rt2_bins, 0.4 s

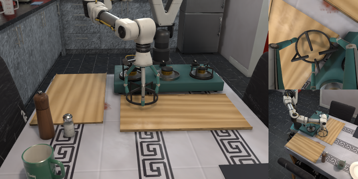R 620 -361 46, 0 0 -100, -96 29 0, 135, tips 0 -72 199, 64 38 199, -64 38 199. Base. Camera 1538 -694 549, -86 28 -44, 30 95 1

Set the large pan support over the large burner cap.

0 105 183 176 128 128 128 80 128 128 128 129 127 128 128 128 128 128 128 128
